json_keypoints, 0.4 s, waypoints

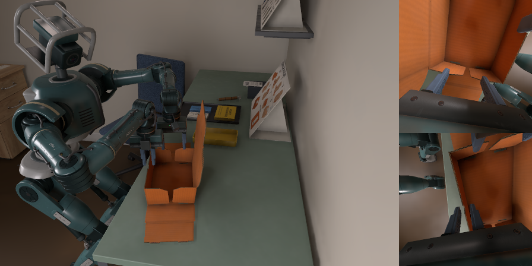R 392 -161 876, 1 1 -100, 98 19 1, 22. L 455 -34 867, 2 0 -100, -99 -15 -2, 73. Base. Camera 692 -1021 1506, -12 86 -50, 99 13 0
{"right": {"points": [390.9, -161.3, 996.0, 371.1, -164.6, 875.9, 412.0, -156.8, 876.1]}, "left": {"points": [452.4, -33.5, 987.0, 409.3, -40.6, 866.0, 501.1, -26.8, 868.1]}, "base": [0.0, 0.0, 0.000]}

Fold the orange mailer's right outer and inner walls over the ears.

{"right": {"points": [426.2, -250.0, 1010.8, 399.0, -248.5, 890.7, 454.5, -250.6, 891.0]}, "left": {"points": [456.5, -32.2, 969.1, 410.0, -39.0, 849.0, 503.3, -25.1, 849.1]}, "base": [-0.2, -0.1, 0.000]}
